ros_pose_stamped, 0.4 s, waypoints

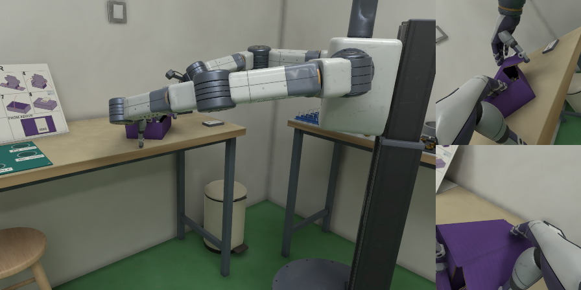R 715 -16 918, 34 2 -94, 80 -53 28, 96, tips 7 -18 120, 21 106 124, 7 109 124, -7 111 120, -28 105 102. L 712 141 864, 15 -49 -86, -23 83 -51, 96, tips 15 13 123, 22 -107 124, 2 -107 125, -13 -107 122, -28 -103 103. Camera 99 1114 1186, 31 -90 -31, -94 -34 3
right_pose: {position: {x: 0.7154, y: -0.0165, z: 0.9179}, orientation: {x: 0.860, y: 0.480, z: 0.158, w: 0.076}}
right_gripper: {position: 0.0960}
right_thumb: {thumb_x: 0.0066, thumb_y: -0.0177, thumb_z: 0.1199}
right_index: {index_x: 0.0207, index_y: 0.1058, index_z: 0.1238}
right_middle: {middle_x: 0.0067, middle_y: 0.1094, middle_z: 0.1245}
right_ring: {ring_x: -0.0067, ring_y: 0.1106, ring_z: 0.1198}
right_little: {little_x: -0.0282, little_y: 0.1047, little_z: 0.1020}
left_pose: {position: {x: 0.7123, y: 0.1409, z: 0.8643}, orientation: {x: -0.133, y: 0.955, z: -0.261, w: 0.044}}
left_gripper: {position: 0.0960}
left_thumb: {thumb_x: 0.0148, thumb_y: 0.0126, thumb_z: 0.1229}
left_index: {index_x: 0.0222, index_y: -0.1072, index_z: 0.1236}
left_middle: {middle_x: 0.0022, middle_y: -0.1072, middle_z: 0.1251}
left_ring: {ring_x: -0.0127, ring_y: -0.1068, ring_z: 0.1219}
left_little: {little_x: -0.0275, little_y: -0.1032, little_z: 0.1029}

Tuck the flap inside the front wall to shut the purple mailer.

right_pose: {position: {x: 0.7178, y: -0.0246, z: 0.9071}, orientation: {x: 0.890, y: 0.424, z: 0.167, w: 0.016}}
right_gripper: {position: 0.0953}
right_thumb: {thumb_x: 0.0314, thumb_y: 0.0039, thumb_z: 0.1261}
right_index: {index_x: 0.0206, index_y: 0.1056, index_z: 0.1238}
right_middle: {middle_x: 0.0029, middle_y: 0.1037, middle_z: 0.1254}
right_ring: {ring_x: -0.0158, ring_y: 0.1037, ring_z: 0.1227}
right_little: {little_x: -0.0275, little_y: 0.1048, little_z: 0.1021}
left_pose: {position: {x: 0.7084, y: 0.1401, z: 0.8389}, orientation: {x: -0.121, y: 0.965, z: -0.230, w: 0.028}}
left_gripper: {position: 0.0896}
left_thumb: {thumb_x: 0.0146, thumb_y: 0.0117, thumb_z: 0.1228}
left_index: {index_x: 0.0232, index_y: -0.1062, index_z: 0.1236}
left_middle: {middle_x: 0.0084, middle_y: -0.0802, middle_z: 0.1271}
left_ring: {ring_x: -0.0127, ring_y: -0.1067, ring_z: 0.1219}
left_little: {little_x: -0.0284, little_y: -0.1035, little_z: 0.1029}
